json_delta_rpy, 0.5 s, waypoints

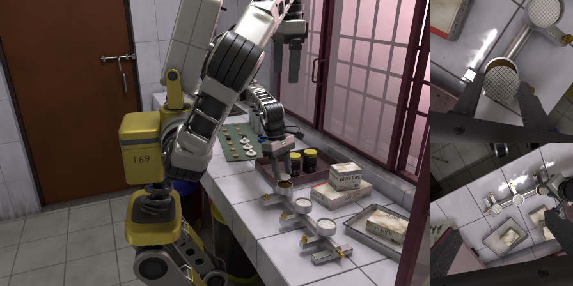R 303 -157 1324, 0 0 -100, 0 100 0, 110. L 370 23 945, 14 -20 -97, -83 -55 0, 45. Base. Camera 40 -963 1506, 10 91 -40, 99 -12 -4

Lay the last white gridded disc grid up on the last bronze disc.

{"right": {"position": {"x": 0.1, "y": 0.1, "z": 0.2}}, "left": {"position": {"x": 3.5, "y": -5.1, "z": -17.8}, "rotation": {"roll": 0.0, "pitch": 0.0, "yaw": 0.1}, "grip": 0.37}}
